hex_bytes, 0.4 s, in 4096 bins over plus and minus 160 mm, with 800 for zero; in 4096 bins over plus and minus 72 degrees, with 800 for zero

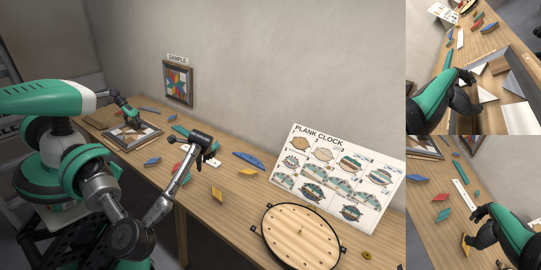R 4 584 638, -1 100 -1, 18 1 98, 40, tips 15 19 124, 24 74 126, 6 74 125, -10 41 66, -21 39 60. L -420 711 1108, 0 100 -2, -90 0 43, 54, tips 15 -13 124, 24 -83 126, 6 -81 125, -10 -41 66, -21 -39 59. Base. Camera 764, 1 57 82, 100 -2 0

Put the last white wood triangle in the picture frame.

80080080080080080097780080080080080080080080080080080080080080080081E82A7D08077FC4828418008008008008167FF80081580280180D80A7FB803804800800800
